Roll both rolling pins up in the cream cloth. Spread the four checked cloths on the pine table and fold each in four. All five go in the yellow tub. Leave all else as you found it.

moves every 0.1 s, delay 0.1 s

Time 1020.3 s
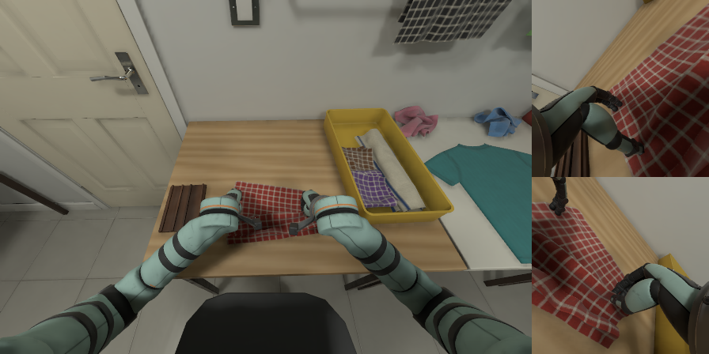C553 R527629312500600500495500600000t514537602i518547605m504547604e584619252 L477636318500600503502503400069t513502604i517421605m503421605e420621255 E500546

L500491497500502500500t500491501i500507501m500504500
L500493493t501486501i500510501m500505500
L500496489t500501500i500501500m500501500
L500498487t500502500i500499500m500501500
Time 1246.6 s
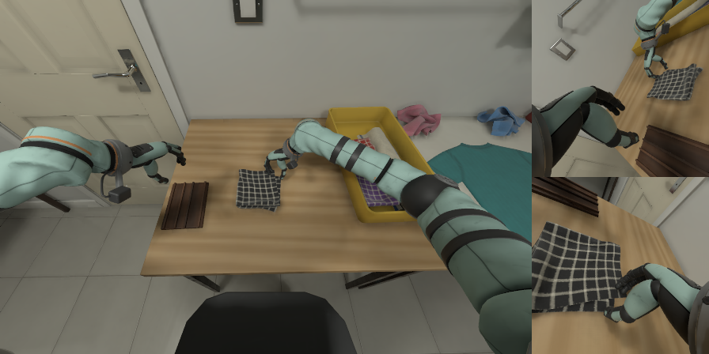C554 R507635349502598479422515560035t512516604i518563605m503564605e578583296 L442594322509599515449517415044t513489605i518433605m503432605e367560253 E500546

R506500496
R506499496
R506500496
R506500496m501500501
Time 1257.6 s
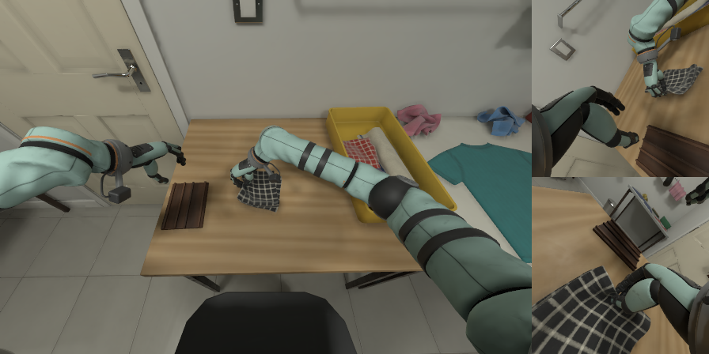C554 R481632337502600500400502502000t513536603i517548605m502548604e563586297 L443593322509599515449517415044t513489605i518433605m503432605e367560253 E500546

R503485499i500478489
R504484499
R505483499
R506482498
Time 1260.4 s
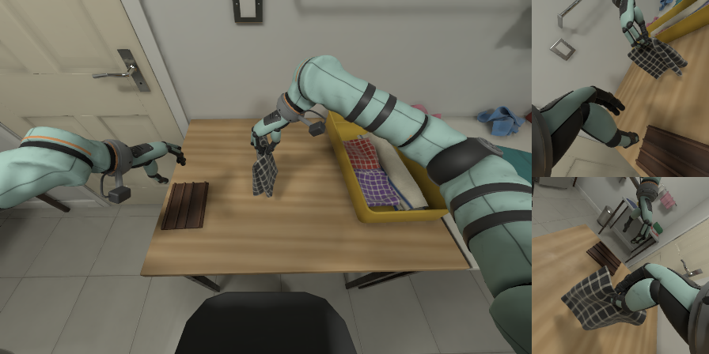C554 R499592336502600500400502502000t514536603i517548605m503548604e582565301 L442594322509599515449517415044t513489605i518433605m503432605e367560253 E500546

hold
hold
hold
hold
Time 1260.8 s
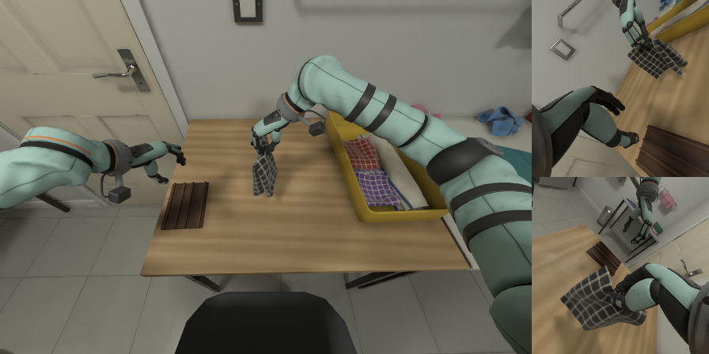C554 R499592336502600500400502502000t514536603i517548605m503548604e582565301 L442594322509599514449517415044t513489605i518433605m503432605e367560253 E500546

R501498499500500501500
hold
hold
hold
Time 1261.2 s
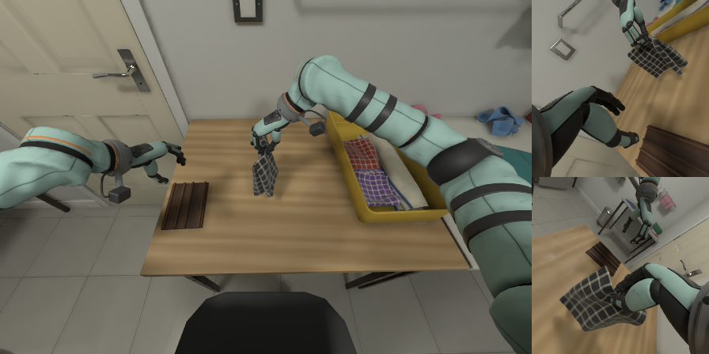C554 R499592336502600500400502502000t514536603i517548605m503548604e582565301 L442594322509599514449517415044t513489605i518433605m503432605e367560253 E500546

hold
hold
hold
hold
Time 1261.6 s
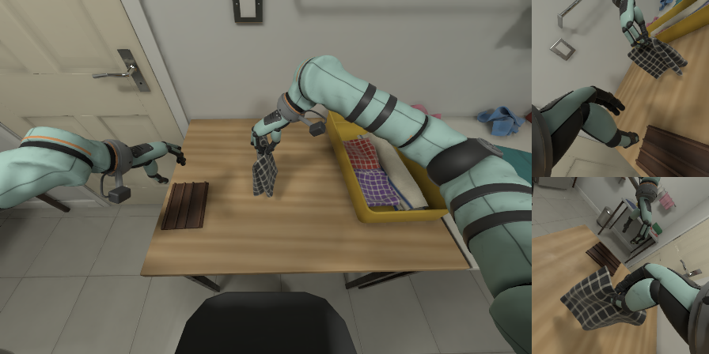C554 R499592336502600500400502502000t514536603i517548605m503548604e582565301 L442594322509599514449517415044t513489605i518433605m503432605e367560253 E500546

hold
hold
hold
hold
R507495500500503500500
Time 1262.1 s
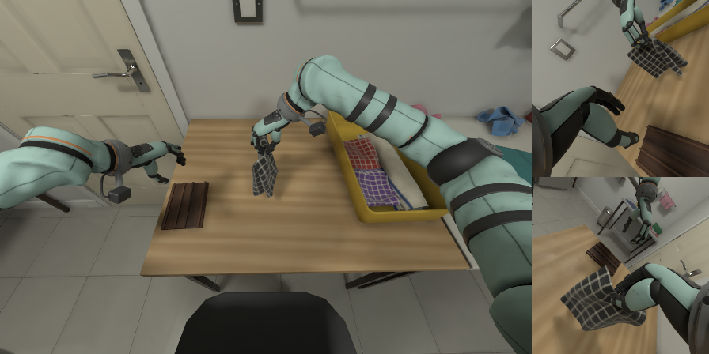C554 R499592336502600500400502502000t514536603i517548605m503548604e582565301 L442594322509599514449517415044t513489605i518433605m503432605e367560253 E500546

R514491502500507501500
R521487504500510502500
R526485505500512502500
R527485506501514501500
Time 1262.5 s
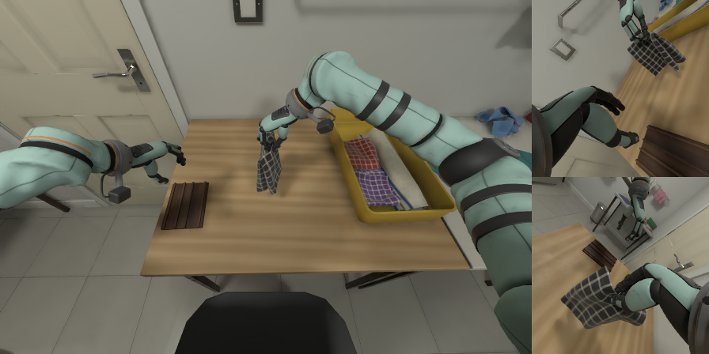C554 R504589337500600500401500511000t513536603i517548605m503548604e587563299 L443594322509599514449517415044t513489605i518433605m503432605e367560253 E500546

R527486507501514501500
R526487506500513502500
R526489506500513502500
R526491506501514501500
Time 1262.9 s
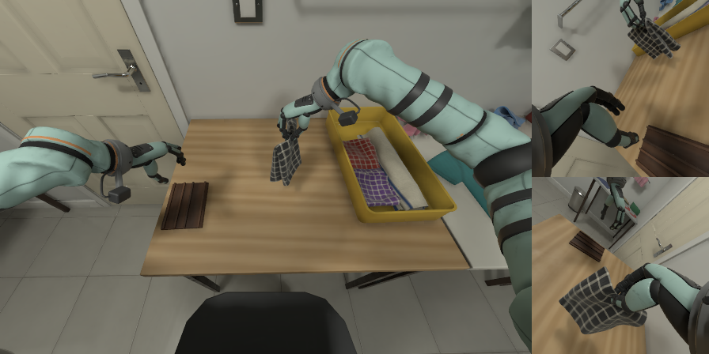C554 R516583341498600501405498532000t513536603i517548605m503548604e597560295 L442593322509599515449517415044t513489605i518433605m503432605e366560253 E500546

R525492506501514501500
R525493507501514501500
R524493507501514501500
R524493507501513501500
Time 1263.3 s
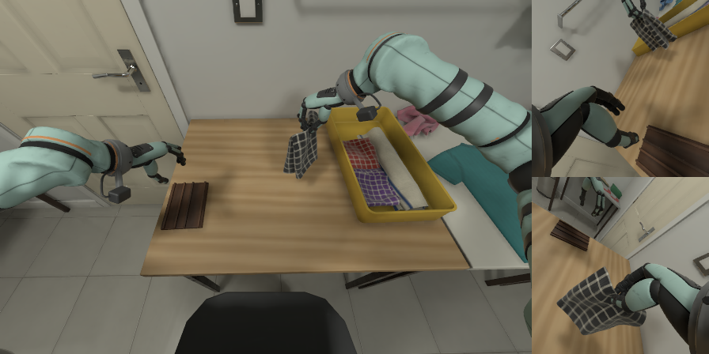C554 R527580344496600503414495551000t513536603i517548605m503548604e605557289 L442593322509599515449517415044t513489605i518433605m503432605e366560253 E500546

R524493507501513501500
R524494507501514501500
R524495507501514501500
R524495507501514501500
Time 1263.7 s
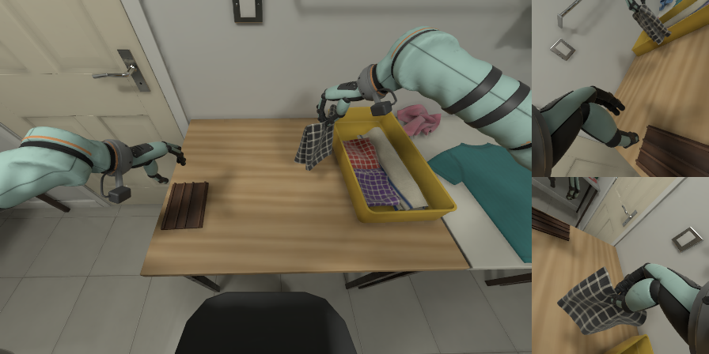C554 R537578348495600505427493568000t513536603i517548605m503548605e611554284 L442593322509599514449517415044t513489605i518433605m503432605e366560253 E500546

R525496506501514500500
R525496506502514500500
R525497506502514501500
R526498506502514501500
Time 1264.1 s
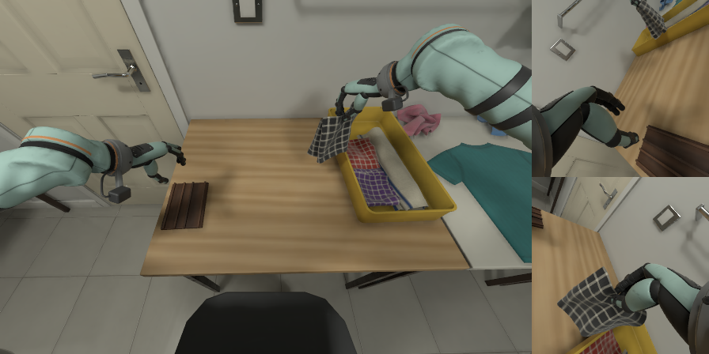C554 R549577351495600508444491582000t513536603i517548605m503548605e615552279 L442593322509599514449517415044t513489605i518433605m503432605e366560253 E500546

R528498506502514501500
R529499506502515501500
R530500506502516500500
R531499505502516500500
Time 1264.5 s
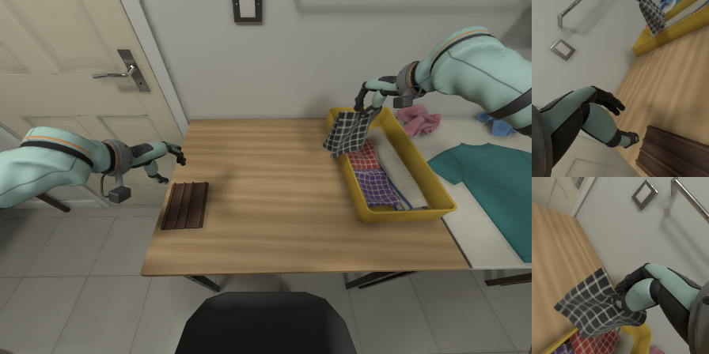C554 R561577354495599511463488592000t513536603i517548605m503548605e620550273 L442593322509599515449517415044t513489605i518433605m503432605e366560253 E500546

R530500505502515500500
R527501504503512500500
R525501503503510500500
R522502502503509500500
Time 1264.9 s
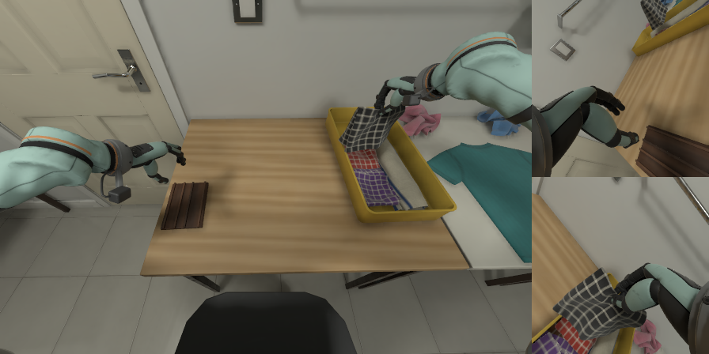C554 R574577357498599516485484598000t513536603i517548605m503548605e623549268 L442593322509599514449517415044t513489605i518433605m503432605e366560253 E500546

R518503502503507500500
R516506501504505500500
R514508500504504500500
R510508499503502500500
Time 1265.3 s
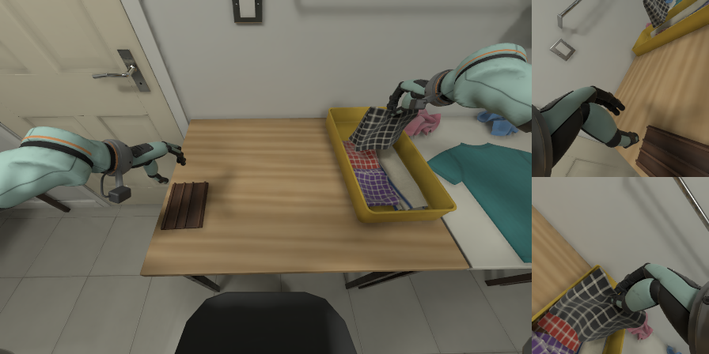C554 R583580359500598521496479598000t513536603i517548605m503548605e625549264 L442593322509599514449517415044t513489605i518433605m503432605e366560253 E500546

R506505499503501500500
R503502499
hold
hold
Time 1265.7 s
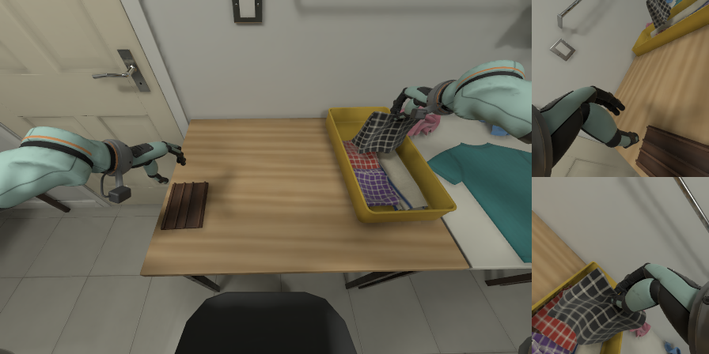C554 R586583359500597524498476597000t512536603i517548605m503548605e626550262 L442593322509599515449517415044t513489605i518433605m503432605e366560254 E500546

hold
hold
hold
R499498499
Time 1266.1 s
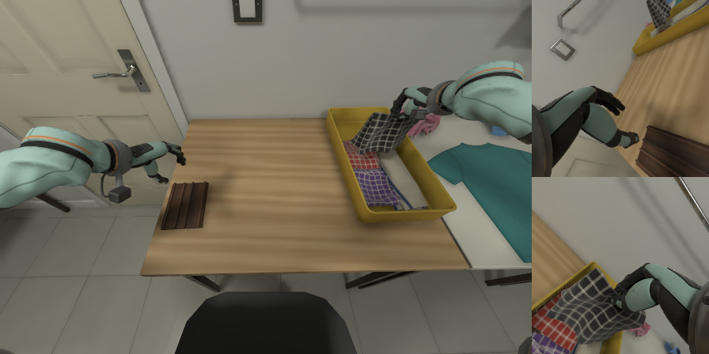C554 R586583359500597524498476597000t512536603i517548605m503548605e626550262 L442593322509599515449517415044t513489605i518433605m503432605e366560254 E500546

hold
R499498499
hold
hold
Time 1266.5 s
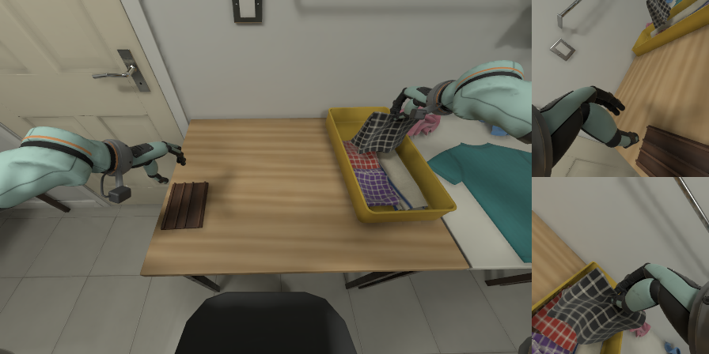C554 R586583359500597524498476597000t512536603i517548605m503548605e626550262 L442593322509599514449517415044t513489605i518433605m503432605e366560254 E500546

hold
hold
hold
hold
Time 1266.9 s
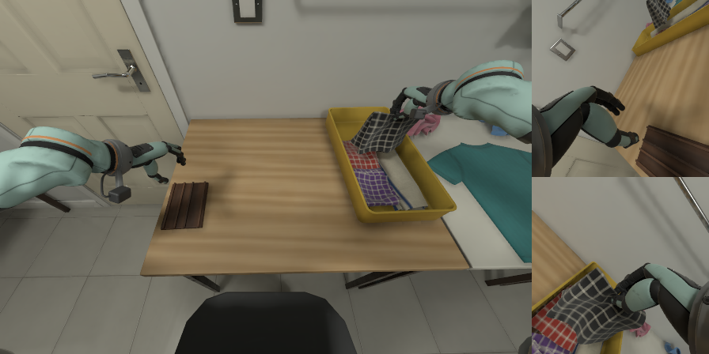C554 R586583359500597524498476597000t512536603i517548605m503548605e626550262 L442593322509599515449517415044t513489605i518433605m503432605e366560254 E500546

R500499499
R500502502501500500500
R501506504502500500500
R502510506503500500500
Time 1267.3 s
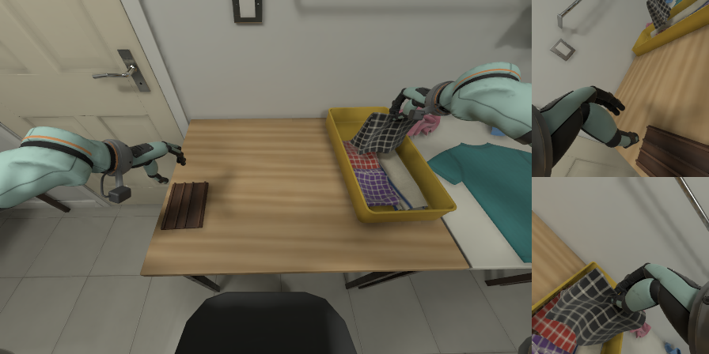C554 R586584360500597525498475597000t512536603i517548605m503548605e626551262 L442593322509599515449517415044t513489605i518433605m503432605e366560254 E500546

R502512507504500500500
R501513506505500500500
R501514504505500500500
R501513502505500500500
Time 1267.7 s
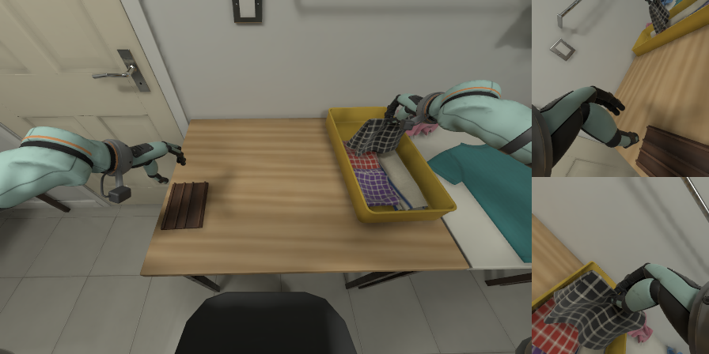C554 R587590363500595531498469595000t512536603i517548605m503548605e625555263 L442593322509599514449517415044t513489605i518433605m503432605e366560253 E500546

R500513500505500500500
R499514498505500500500
R499514497505500500500
R500512496504500501500
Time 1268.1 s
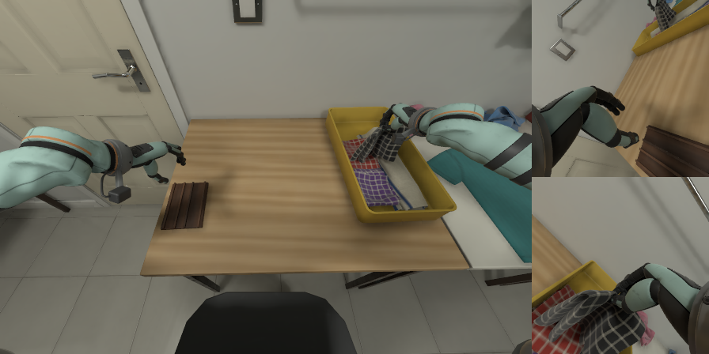C554 R587597364500593538498462592000t512536603i517548605m503549605e625561261 L442593322509599514449517415044t513489605i518433605m503432605e366560254 E500546

R500510495
R500508491501500500500
R500506487
R500504485
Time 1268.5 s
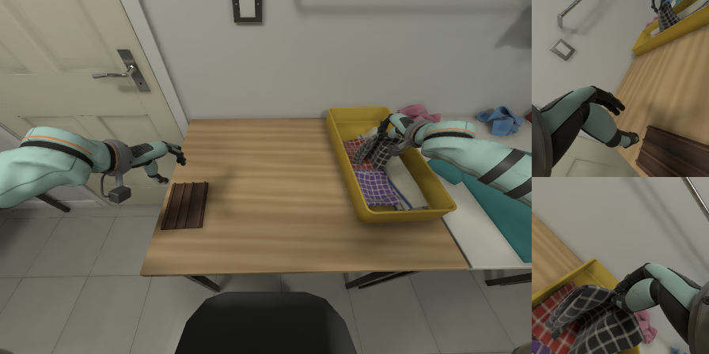C554 R587602361499591541498459591000t512536603i517548605m503549605e626565259 L442593322509599514449517415044t513489605i518433605m503432605e366560253 E500546

R500503484
R499503483
R499502483
R500502483
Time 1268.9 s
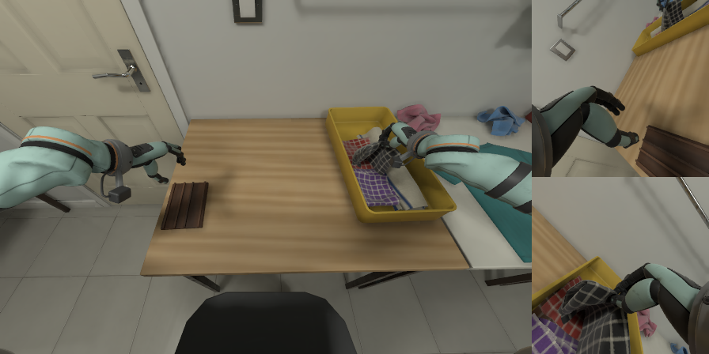C554 R586604354499591541498459591000t512536603i517548605m503549605e628564254 L442593322509599514449517415044t513489605i518433605m503432605e366560254 E500546

R500503483
R500505484499500500500
R500506485
R500507485498500500500
